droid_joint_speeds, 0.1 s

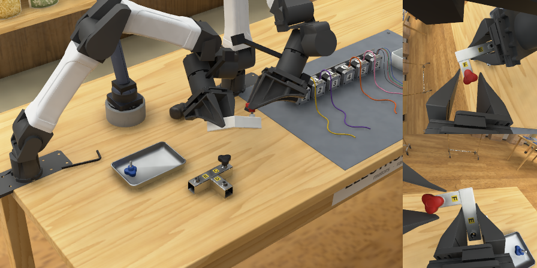R joints 76 39 77 77 152 -100, 325 60 145, 83 -31 -46, -15 -92 36, 25. L joints 8 -9 121 40 48 68, 333 118 171, 26 -71 -65, -66 37 -66, 40. Camera 1216 -700 986, -63 49 -60, 60 80 2

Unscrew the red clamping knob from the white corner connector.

[0.00, 0.00, 0.00, 0.00, 0.00, 0.00, 0.81, 0.46, 0.71, -1.39, 1.35, 0.83, -1.99, 0.46]
